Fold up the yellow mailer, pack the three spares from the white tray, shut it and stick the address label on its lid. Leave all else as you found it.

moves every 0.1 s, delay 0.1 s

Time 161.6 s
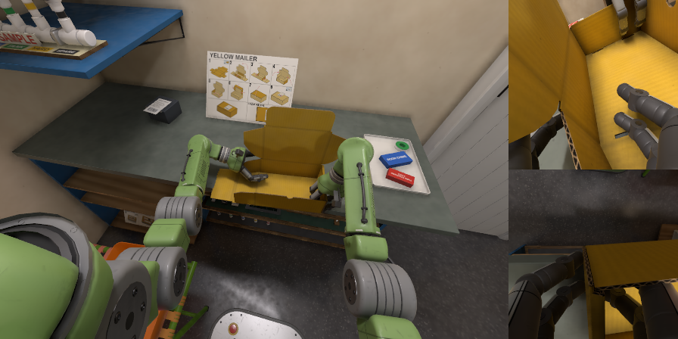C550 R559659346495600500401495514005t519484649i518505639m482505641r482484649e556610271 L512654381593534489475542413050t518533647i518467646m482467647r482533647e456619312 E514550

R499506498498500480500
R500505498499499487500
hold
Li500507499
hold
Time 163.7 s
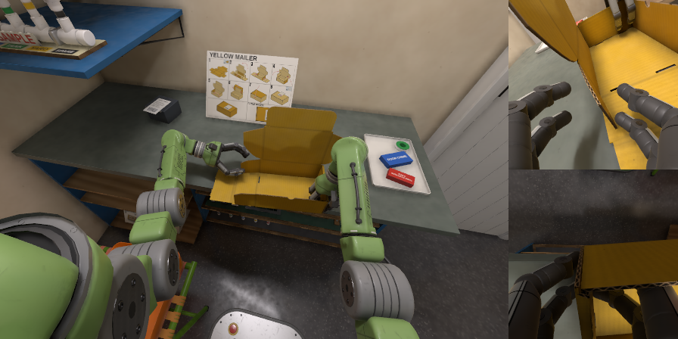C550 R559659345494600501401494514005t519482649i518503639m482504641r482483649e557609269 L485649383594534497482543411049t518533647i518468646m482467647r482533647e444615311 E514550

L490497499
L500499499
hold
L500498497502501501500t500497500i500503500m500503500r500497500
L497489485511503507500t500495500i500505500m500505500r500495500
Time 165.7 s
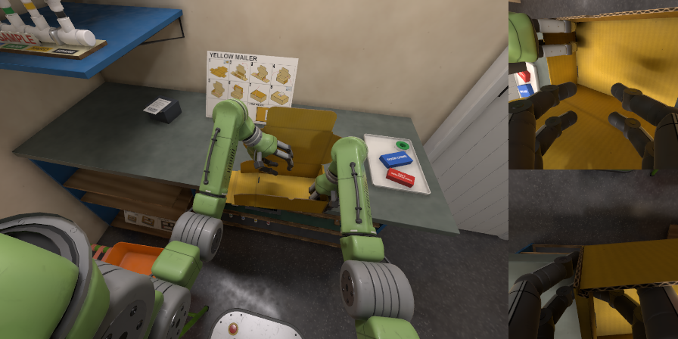C550 R558659345493600500401493514005t519482649i518503639m482504641r482483649e556609269 L529633365558581501419558511036t518526647i518474647m482474647r482526647e472618299 E514550

L544507501502501505500
L543507501502501505500
L539509501501500504500
L533511502501500503500
L525515502
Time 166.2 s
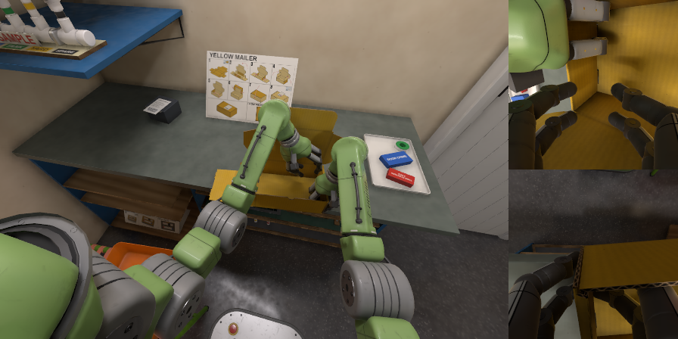C550 R558659345493600501401493514005t519482649i518503639m482504641r482483649e556609269 L550638366550586501414550514036t518526647i518474647m482474647r482526647e485615303 E514550

L517516502
L508511501
hold
hold
hold
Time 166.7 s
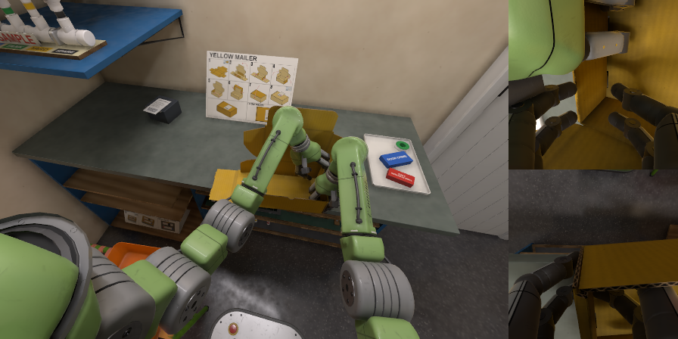C550 R558659345493600500401493514005t519482649i518503639m482504641r482484649e556609269 L555642367550586502414550514036t518526647i518474647m482474647r482526647e487615303 E514550

hold
Le502504504
L498499500
hold
hold
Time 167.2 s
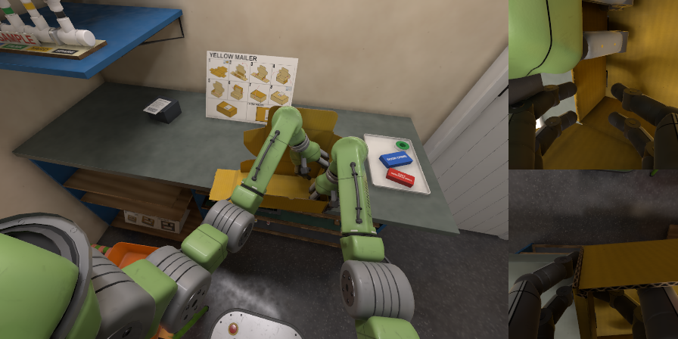C550 R558659345493600500401493514005t519482649i518503639m482504641r482484649e556609269 L555642367551586502414550514036t518526647i518474647m482474647r482526647e487616303 E514550

hold
R500500498500498500500 L500503499499500500500
R500500498500497500500 L501506499498500500500
R500501498 L500507499
R500502499500499499500 L500507499
R499502499500500497500 L500509499
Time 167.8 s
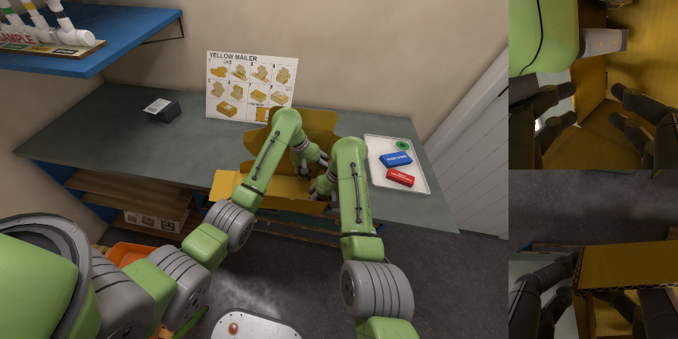C550 R559659345494600500401494511005t519482649i518502638m482504641r482483649e556610269 L555644367551586501415551513039t518526647i518471647m482474647r482526647e487616304 E514550

R498503499500500496500 L500510499
R498503499500500496500 L499511499i500505500
R498503499500499496500 L499512499i500507500
R498503499500499497500 L499512499i500509500m500504500
Li500511500m500505499
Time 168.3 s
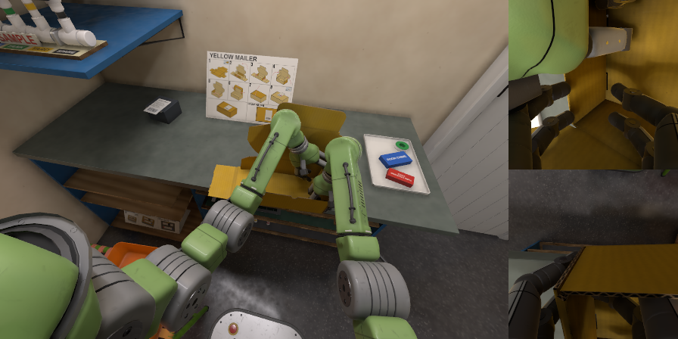C550 R559659346501600500401501511003t519482649i518501637m482503640r482483650e555610270 L556645368553585501416552513043t518526647i518467647m482470647r482526647e487617304 E514550

R499502499500500500500 Li500512500m500506499
Li500514499m500507499
Li500515499
L498511499i500516498m500508498
Li500517498m500509498
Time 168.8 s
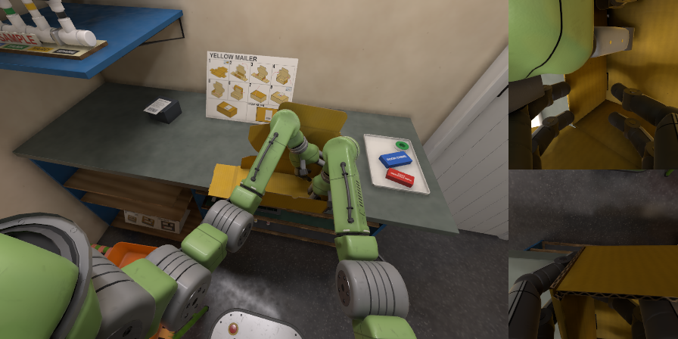C550 R559659346502600500401502511003t519482649i518501637m482502640r482483650e555610270 L556645368553585500416553513042t518526647i518468647m482471647r482526647e486617305 E514550

L496510499i500518498
L495509500i500518498m500509498
L494508500i500519498m500509498
L495507500i500519497
L496505500i500519497m500508498
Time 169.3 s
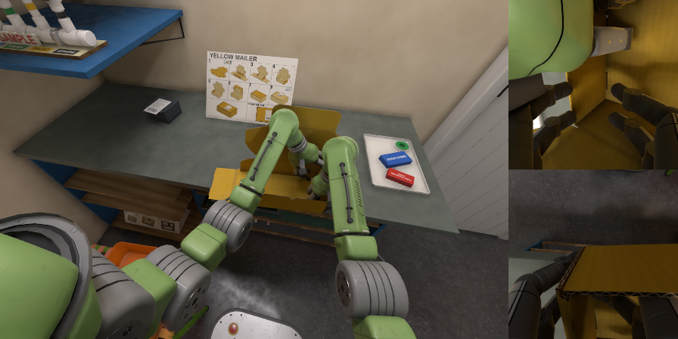C550 R558659346502600500401502511004t519482649i518501638m482503640r482483650e555610270 L555644368553585500416553513039t518526647i518471647m482475646r482526647e486617305 E514550

L498503499i500519496m500499500
L499501499m500495501
L501500499i500517496
L501498499m500496501
L501498499i500513496
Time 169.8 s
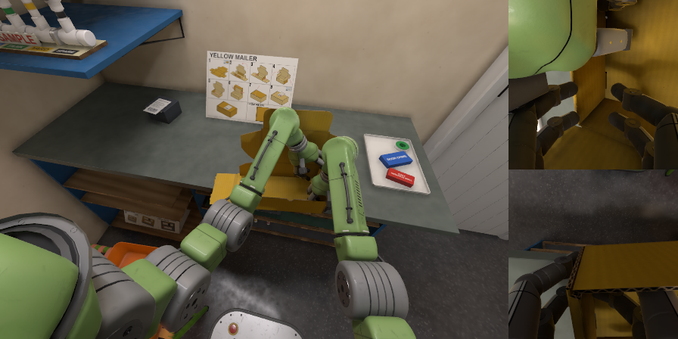C550 R558659345502600500401502511004t519482649i518502638m482504641r482483649e554610270 L555643367552586500415551513033t518526647i518478647m482476646r482526647e487616304 E514550

L500499500
Li500508496
Li500505497
Li500491502
R500502499500500502500 L500499499i500487503
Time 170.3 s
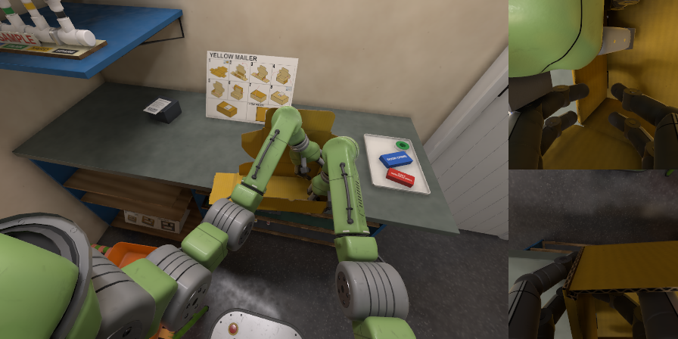C550 R558659345502600500401502511004t519482649i518502638m482504641r482484649e554610269 L555643367551586501414550513025t518526647i518486644m482474647r482526647e487615304 E514550

R501502499501500507500 L500497499499500500500i500489503
R502502498501500512500 L500495500498500501500
R503502498501500514500 L499494500499500503500i500497501
R502502498502500514500 L500495500501500506500
R502502498502500513500 L501495499502500510500i500499500
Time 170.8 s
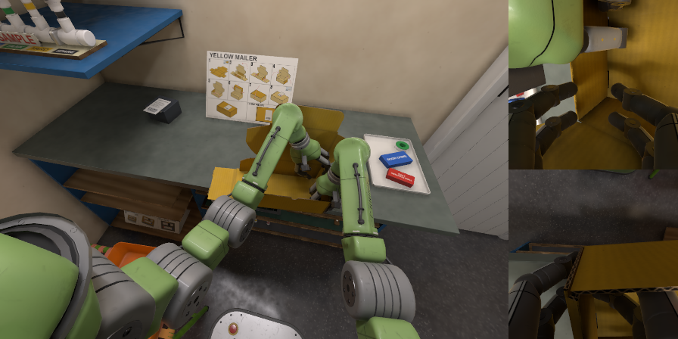C550 R559659345487599501401487511004t519482649i518502638m482504641r482484649e558609268 L555641367548588499413548512036t518526647i518475647m482474647r482526647e488613306 E514550

R501502498501501511500 L501495498501499512500e516487504
R500502499500501507500 L501497498501499513500e516487504
R498502499500500503500 L501498499502499512500
L501499500502499509500
L500501499501500506500
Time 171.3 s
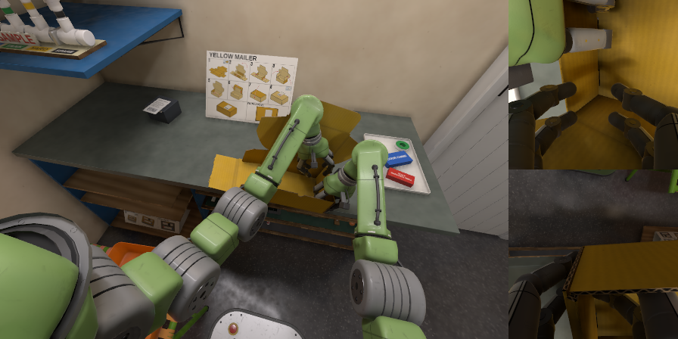C550 R559658345475597502404475511004t519482649i518501638m482504641r482483649e560609268 L555639367529596502405528512036t518526647i518474647m482474647r482526647e496606307 E514550

L499501499500500503500
L499500499
hold
hold
R498502499500500499500 L497498499501500495500
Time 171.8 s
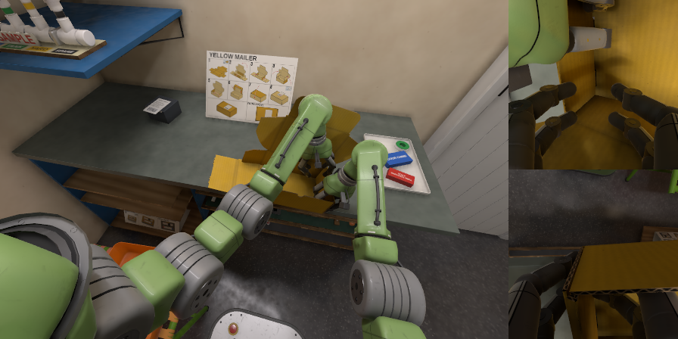C550 R559658345475597502404475511004t519482649i518501638m482504641r482483649e560609268 L555640367525597502404524512036t518526647i518474647m482474647r482526647e497605307 E514550

R497502499500500497500 L495497499501501490500
R496502499500500495500 L495499500500501487500
R496502499499500493500 L496501501499501486500
R496502499499500491500 L498502500498501489500
R496502499499500491500 L500502499499501492500
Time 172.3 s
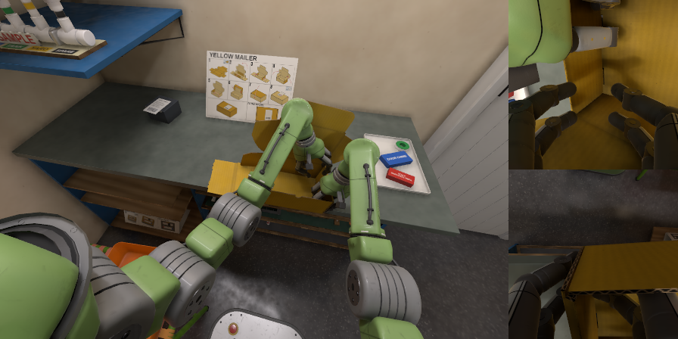C550 R559659345486599501402486510004t519482649i518501638m482504641r482484649e558609269 L555640367544590502411543513036t518526647i518474647m482474647r482526647e490612305 E514550

R497502499499501491500 L501502499
R497502499499500492500 L502503499500500498500
R498502499499500493500 L502502499
R498502499500500494500 L501503499
hold
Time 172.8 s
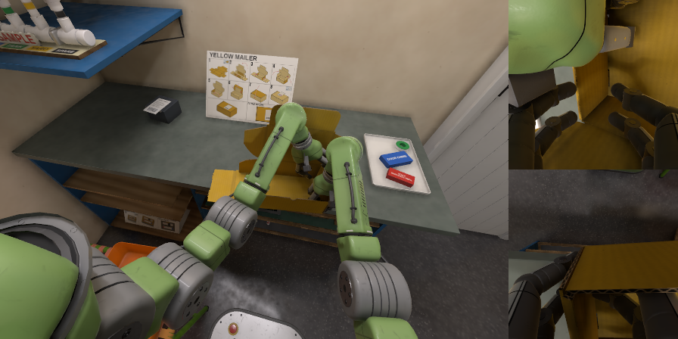C550 R558659345501600500401501511004t519482649i518501638m482504640r482484649e555609269 L556641367548588501413547513036t518526647i518474647m482474647r482526647e489614305 E514550

hold
R500501499
hold
hold
L499502499500499499500
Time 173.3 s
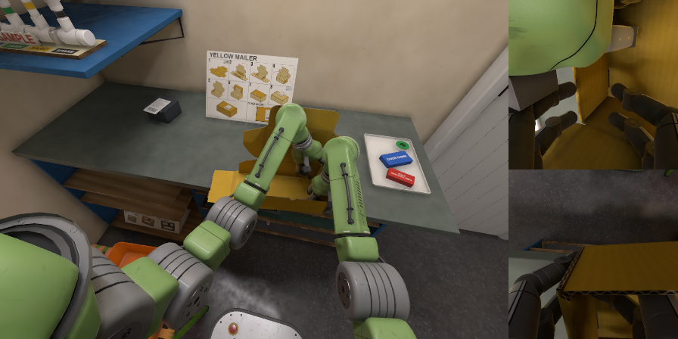C550 R558659345502600500401502511004t519482649i518501638m482504640r482484649e554610269 L556642367548588501413547513036t518526647i518474647m482474647r482526647e488614305 E514550

L499505499499498498500
L498506499
L497505499
L496505499
L496507499
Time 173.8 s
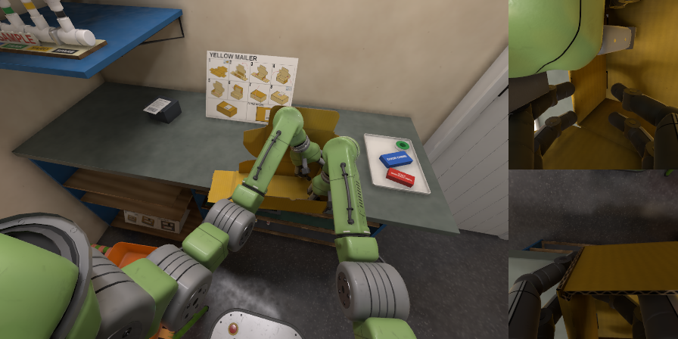C550 R558659345502600500401502511004t519482649i518501638m482504640r482484649e554610269 L555644368550587502414549511039t518526647i518471647m482474647r482526647e487616304 E514550

L496508499i500503500
L496509499i500505500
L497510499i500507500m500502500
L497511499i500509500
Li500511500m500504500
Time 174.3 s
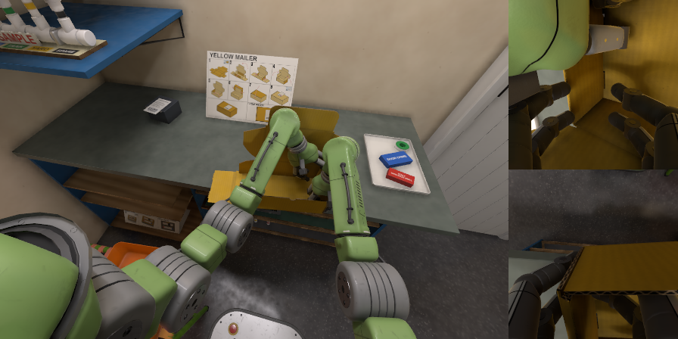C550 R558659346502600500401502511004t519482649i518501638m482504641r482484649e555610270 L554644368551586502415551511043t518526647i518467647m482470647r482526647e486617304 E514550

Li500512499m500505499
Li500514499m500506499
Li500516498m500507499
Li500516498m500508499
Li500517498
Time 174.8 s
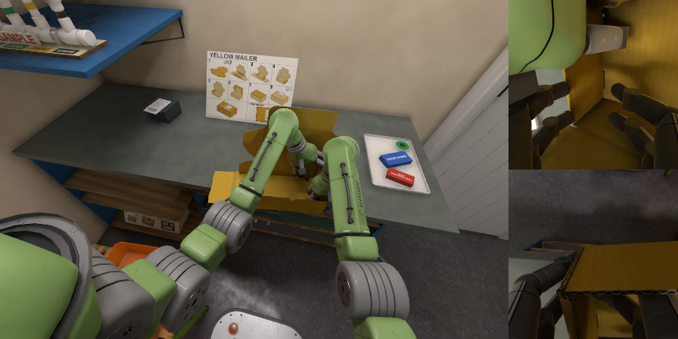C550 R558659346502600500401502511004t519482649i518501638m482504641r482484649e555610270 L554644368552586501415551511041t518526647i518469647m482472647r482526647e486617304 E514550

Li500518498m500508499
Rt500507498i500493496m500495498r500506498 Li500518497
Li500518497
Lm500506499
Li500517497m500504499
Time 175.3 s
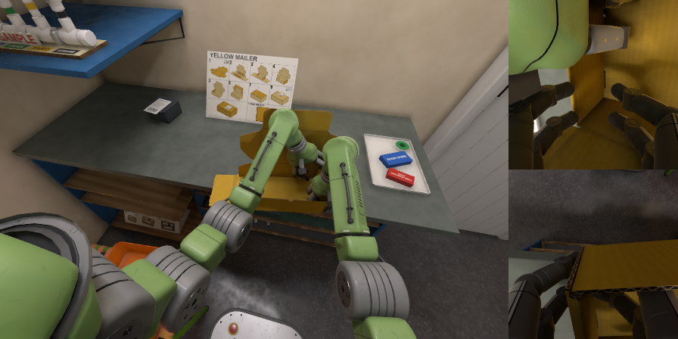C550 R558659346502600500401502511005t519482649i518502638m482504641r482483649e555610270 L554644368552586501415551511038t518526647i518472646m482476646r482526647e486617305 E514550

Rt500506498
Li500517497
Lm500503499
Li500517497m500502499
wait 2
Rt500501500i500503502m500502502r500501500 Li500518497m500501500
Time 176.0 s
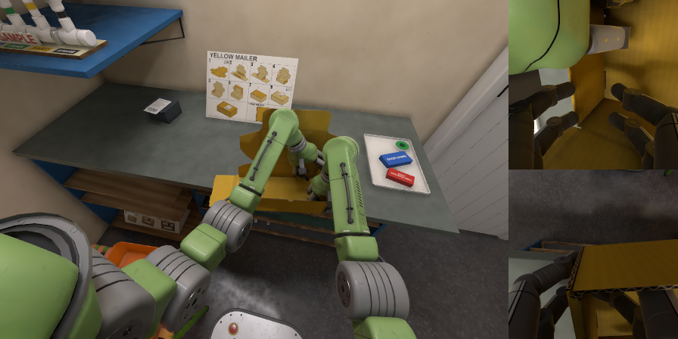C550 R558659346502600500401502511005t519482649i518502638m482505641r482483649e555610270 L554644368552586501415551511038t518526647i518473646m482476646r482526647e486617305 E514550

Rt500501500i500504502m500503502r500501500
Rt500501500i500504502m500503502r500501500 Lm500500501
Rm500502501
Ri500500501
Rm500498499 Li500519497m500499500
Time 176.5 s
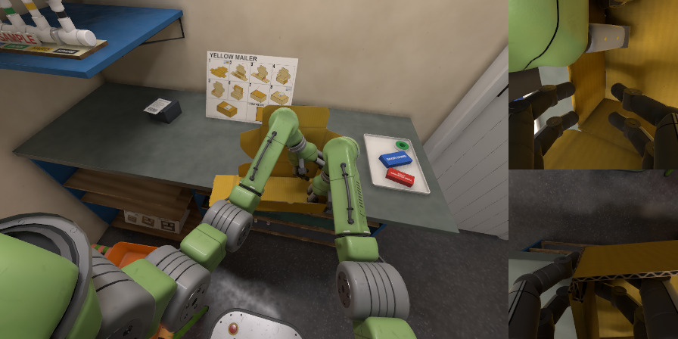C550 R558659346501600500401501511010t519481649i518506641m482509644r482483649e555610270 L554644368552586501415551511037t518526647i518473646m482476646r482526647e486617305 E514550

Rm500496498
Ri500499500r500501500
Rm500496498r500501500 Li500519497m500498500
Rm500496498r500501500
R500500500 Lm500499500
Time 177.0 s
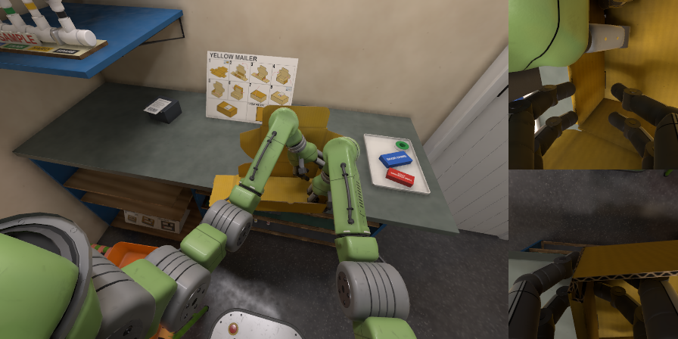C550 R558659346501600500401501511009t519481649i518505641m482506643r482483650e555610270 L554644368552586501415551511037t518526647i518473647m482474646r482526647e486617305 E514550

Li500519497
hold
Li500520497
hold
R500501501 Li500520496
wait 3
Rm500500501
Rt500501500m500499500r500501500
Rt500499500i500501500m500501500r500499500
Rt500498500i500502501m500502500r500498500 Li500519495
Rt500497500i500503501m500503500r500497500
Rt500497500i500504501m500503500r500496500
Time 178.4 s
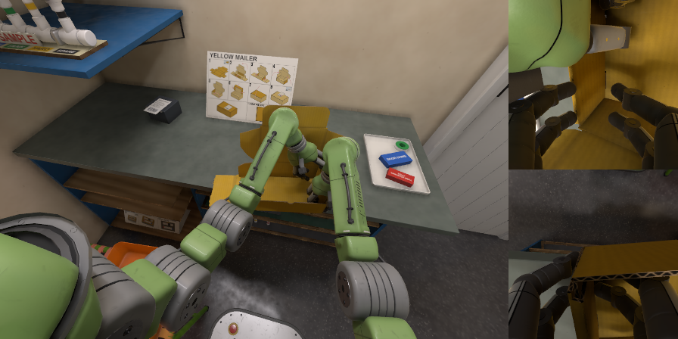C550 R558659346501600500401501511011t519480650i518507641m482508643r482482650e555610270 L554644368552586501415551511037t518526647i518474647m482474646r482526647e486617305 E514550

Rt500497500i500503500m500503500
hold
Ri500500499m500501499
hold
hold
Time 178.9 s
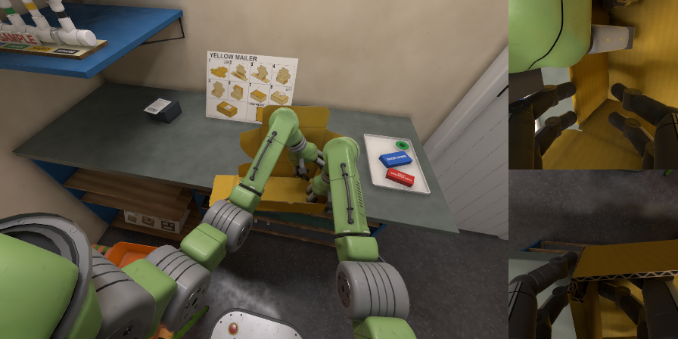C550 R558660346501600500401501511018t519476650i518510641m482512642r482478650e555610270 L554644368552586501415551511037t518526647i518474646m482474646r482526647e486617305 E514550

R501500500m500499500
R503499500499499500500i500499500
R504497501500497501500
R504494502500496501500m500498500
R502491502500497501500
R501491502500498500500m500499500
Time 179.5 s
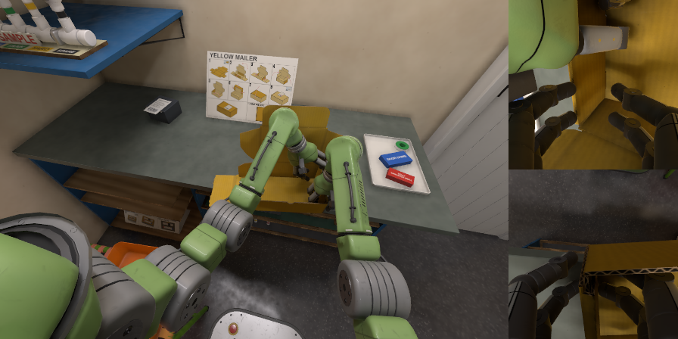C550 R560658346500600500400500507019t519476650i518511642m482512643r482478650e555609271 L554644368552586501415551511037t518526647i518474646m482474646r482526647e486617305 E514550

R501494501500499500500i500497499
R501497501500499500500 Li500520496
hold
Ri500496498m500498499
hold
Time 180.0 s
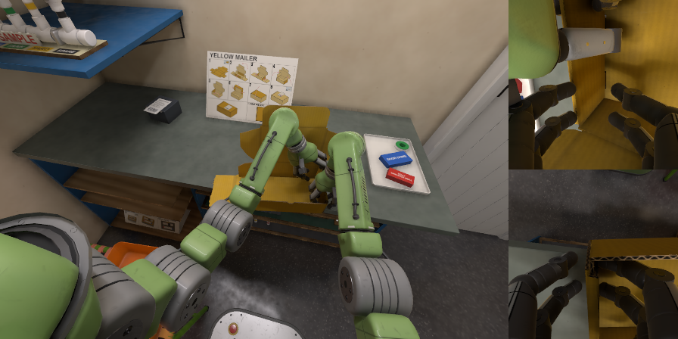C550 R560656347500600500400500505019t519476650i518511642m482512643r482478650e556608271 L554644368552586501415551511037t518526647i518473646m482474646r482526647e486617305 E514550

Ri500495498 Li500520496
Rt500514497i500508504m500507503r500514497
hold
Rt500512497m500506503r500513497
Rt500507499i500503501r500508498
Rt500501499i500500501m500499500r500504498
Rt500505498i500492498m500490497r500510496
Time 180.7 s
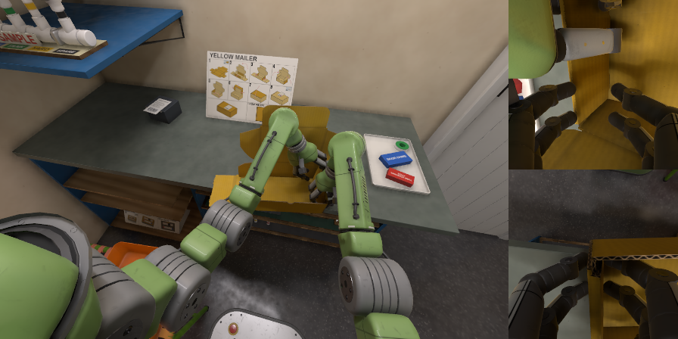C550 R560655347500600500400500505013t519491647i518519646m482519647r482491648e556608271 L554644368552586501415551511037t518526647i518474646m482474646r482526647e486617305 E514550

Rt500510495i500484494m500483493r500517492
R499500500t500513494i500482492m500481492r500521489
Rt500512494i500488495m500486494r500520489
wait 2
R500499500 L498509499
R501499500 L497505499
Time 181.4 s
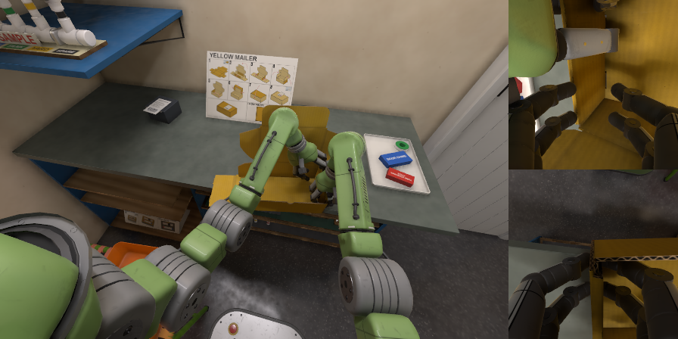C550 R561656346500600500400500505005t519493645i518513645m482513645r482493646e556608271 L554644368551586501415551511036t518526647i518474647m482474646r482526647e486616305 E514550

R501499500 L497501499
L495496499i500519496
L485489498
Rt500509495i500487495m500484493r500517491 L474482496i500509497
R499499498500501500500 L464479492i500489502
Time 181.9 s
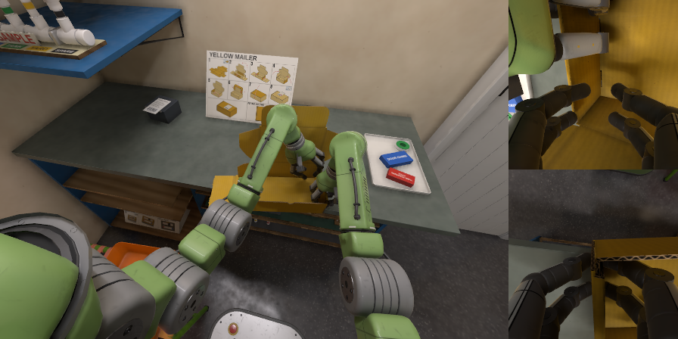C550 R561656346500600500400500505005t519494645i518514645m482514645r482494646e555608270 L548639367549587501414549511019t518526647i518491644m482474646r482526647e484616303 E514550

R499499498500503500500 L457482486502501500500i500484503e480507489
R500499499500504500500 L461487473503502500500i500486502e480515479
R500499499500504500500 L469492461503502500500
R500500499500504500500 L475495454504503499500
R500500499500504500500 L479496451505503499500
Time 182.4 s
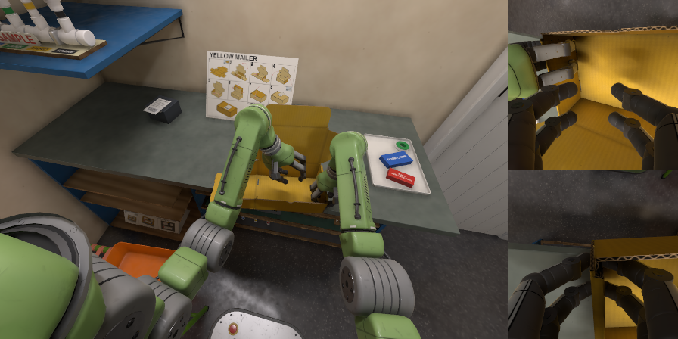C550 R561656346500600499401500512005t519493645i518513645m482514645r482494646e556607270 L529633349551586507415549517036t518526647i518474646m482474646r482526647e473623289 E514550

R500500499501504500500 L480497451504503499500
R500500499501503500500 L481500453504504499500
R500499499500502500500 L486513465503503500500
L492526478501502500500
R500500500 L497534490
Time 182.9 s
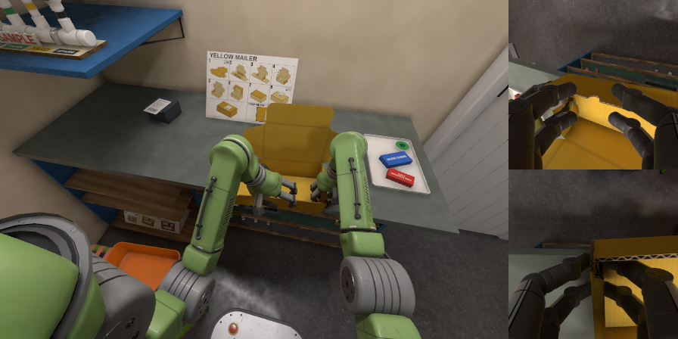C550 R561656346500600500401500515005t519493645i518513645m482514645r482494646e556607271 L522638332552584511416549523036t518526647i518474646m482474646r482526647e465632270 E514550

L499534497
L500521499
hold
hold
hold
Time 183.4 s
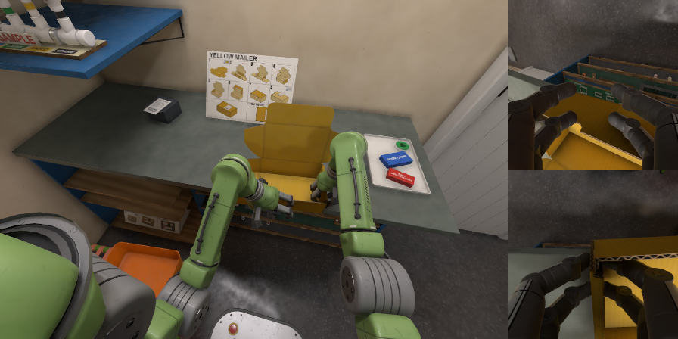C550 R561656346500600500401500515005t519493645i518513645m482514645r482494646e556607270 L522647331552585510416549523036t518526647i518474646m482474646r482526647e463636266 E514550

L500500499
hold
R500499499
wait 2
L511498499501499500500
L523497499
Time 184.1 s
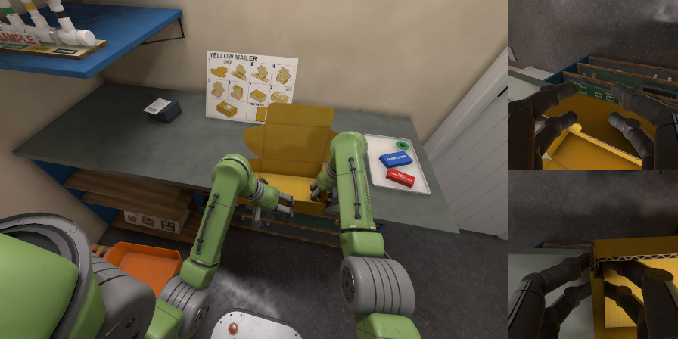C550 R561656346500600500401500515005t519493645i518513645m482514645r482494646e556607270 L524647331552585511416549523036t518526647i518474646m482474646r482526647e463636266 E514550

R500499499 L527497500500499500500
L525497501500499500500
L516497503
L507497504
L502498505
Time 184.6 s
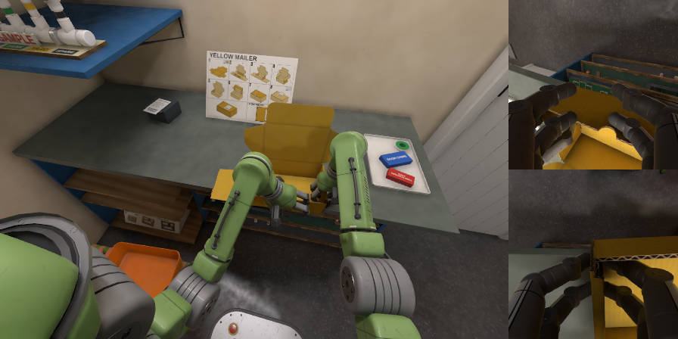C550 R561656346500600500401500515005t519493645i518513645m482514645r482494646e556607270 L534646333552585511415549522036t518526647i518474646m482474646r482526647e468635271 E514550

L501498505
L501498503
hold
hold
Lr500498499
L501500498500499499500t500496499i500502500m500502500r500496499
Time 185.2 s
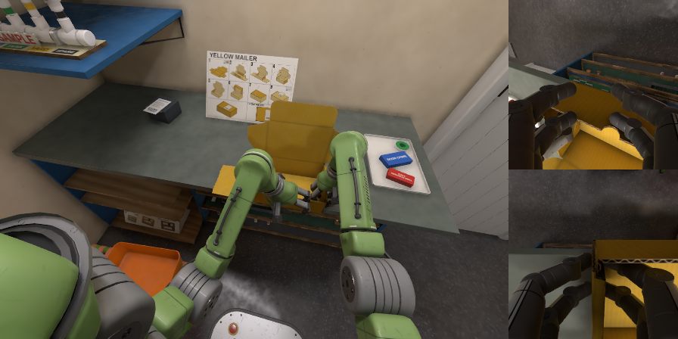C550 R561656346500600500401500516005t519494645i518514645m482513644r482493646e556607270 L534645334552585511416549522036t518526647i518474646m482474646r482528647e468635272 E514550

L504504492496495491500t500490499i500508500m500508500r500491499
L509509486491492482500t500487499i500511500m500511500r500488500
L515512486489490477500t500495500i500511500m500511500r500489500
L520513490489489477500t500496500i500504500m500505500r500496500
L524514492489489477500t500500501m500501500
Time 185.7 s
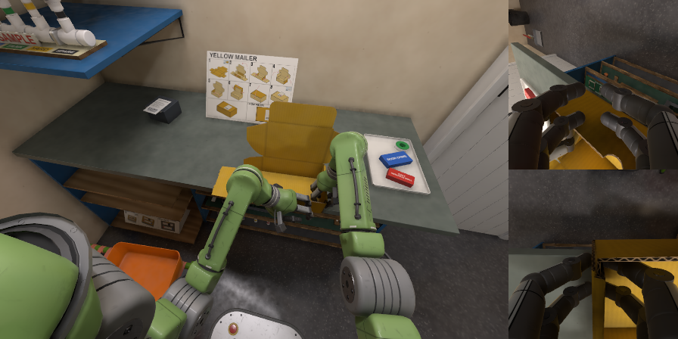C550 R561656346500600500401500516005t519494645i518514645m482513644r482493646e556607270 L543650329576565509435576499013t518515646i518485646m482485646r482515646e462640262 E514550

L526513494490490479500t500493498i500508497m500508497r500492497
L523508499494493486500t500499500i500502500m500502500r500498500
L518503503t500496498i500505498m500506498r500495498
L511499504500499498500t500491496i500512495m500512495r500489495
L504498504t500502501i500498501m500498501r500501501
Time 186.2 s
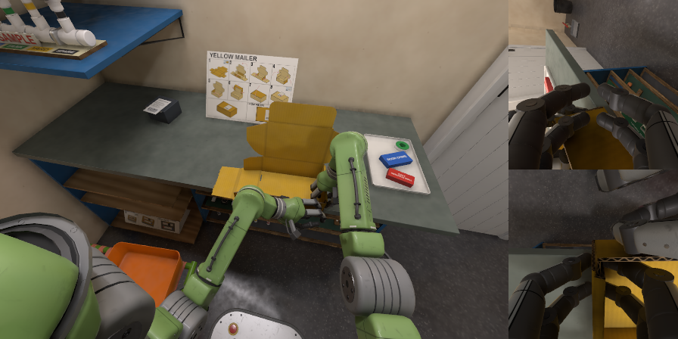C550 R561656346500600500401500516005t519494645i518514645m482513644r482493646e556607270 L553653330585552511449585488000t518508644i518492644m482493644r482509644e461643259 E514550

L501499503
L500499504m500493503
L501498504m500494502
L501498504m500494502
hold
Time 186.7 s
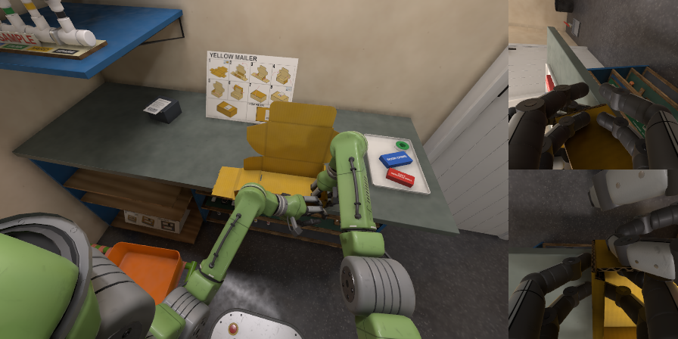C550 R561656346500600500401500516004t519494645i518514645m482513644r482493646e556607271 L553652332585552512449585488010t518513647i518487646m482489646r482512646e462643261 E514550

hold
R499500498 Lm500495501
hold
L499499498t500503500i500497500m500491501r500504500
L492497490499500500500t500508500i500491500m500484501r500509500
L481494483499499501500t500513500i500486500m500478500r500514500
L465488488497498503500t500516500i500483500m500482499r500517500
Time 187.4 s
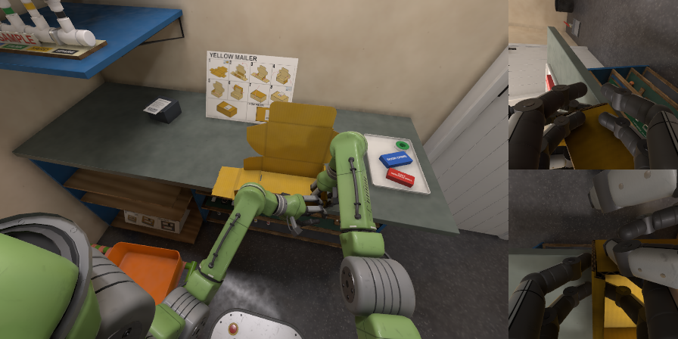C550 R561656346499600499401500516005t519494645i518514645m482513644r482493646e556607270 L549651328584552512449585487026t518521647i518480646m482474647r482520646e459643257 E514550

L453483498495497504500t500512500m500492499
Rt500509496i500488496m500484493r500519490 L447482504494497505500m500499500
L446482506494496505500
L447482509492495504500
L448483512489494502500
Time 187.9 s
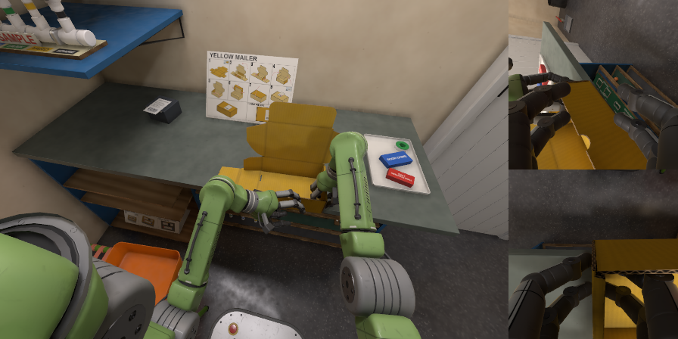C550 R561656346500600500401500516005t519493645i518514645m482513644r482493646e556607270 L525643330580559512445580476050t518533647i518467646m482466647r482533646e458639255 E514550

L449484518485492500500
L450484523482490499500
L450484525481489497500
L451485527481489496500
L454489531479489496500
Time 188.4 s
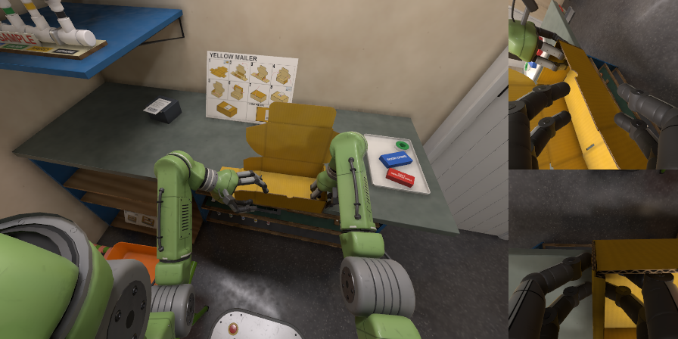C550 R561656346500600500401500516005t519493645i518514645m482513644r482493646e556607270 L495634342581559507456568442050t518533647i518467646m482467647r482533646e455630268 E514550

L457493536477489495500
L465500543476490492500e481480547
L473506549476491490500e480483552
L480512552477493489500e480483554
L487516551478493489500
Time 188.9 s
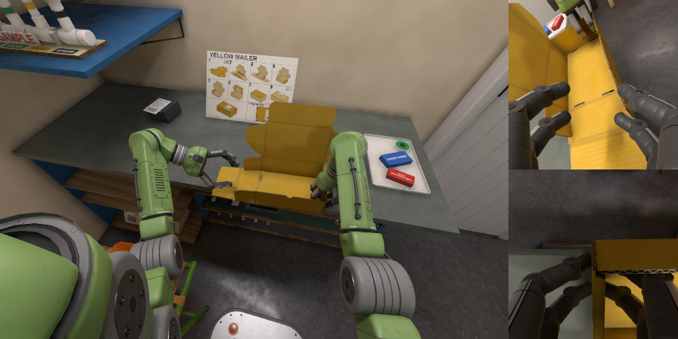C550 R561655346500600500401500516005t519493645i518514645m482513644r482493646e556607270 L480634362588548498474544414050t518533647i518467646m482467647r482533646e445619294 E514550

L499519545483492492500
L511522538488492495500
L522524529493493497500
L529523521496496498500
L536517510498499499500
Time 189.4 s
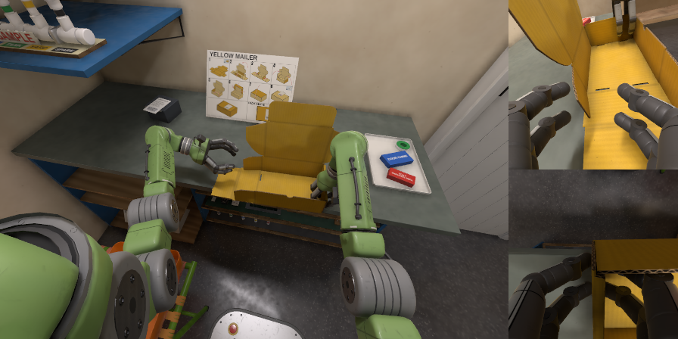C550 R561655345500600500401500516005t519493645i518514645m482513644r482493646e556607270 L484645383594535496487523404050t518533647i518467646m482467647r482533646e444614311 E514550

L541511501500502500500
L542507496
L539505495
L533505495
L527506496
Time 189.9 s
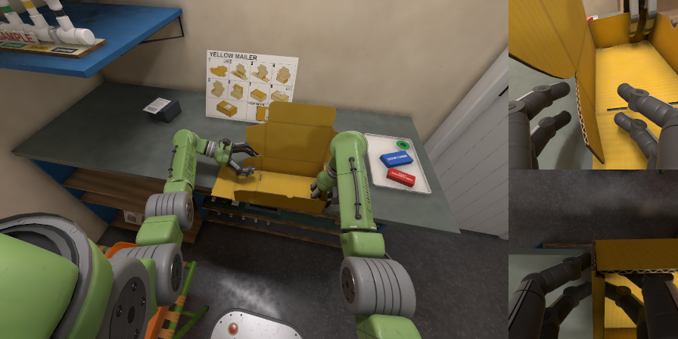C550 R561655345500600500401500516005t519493645i518514645m482513644r482493646e556607270 L504650384594534493485522404050t518533647i518467646m482467647r482533646e453618311 E514550

L519508496
L512509495
L505509496
L501507497500500500500
L500505498
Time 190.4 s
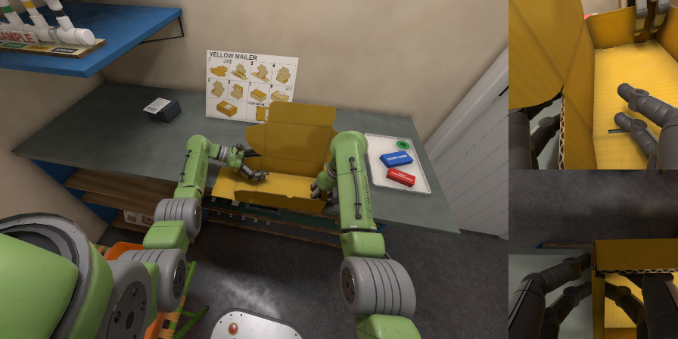C550 R561655346500600500401500516005t519493645i518514645m482513644r482493646e556607270 L511655382594534494485522404050t518533647i518467646m482467647r482533646e455620310 E514550

L500506498r500500501
hold
Lr500501501
L500506499
Lr500502501
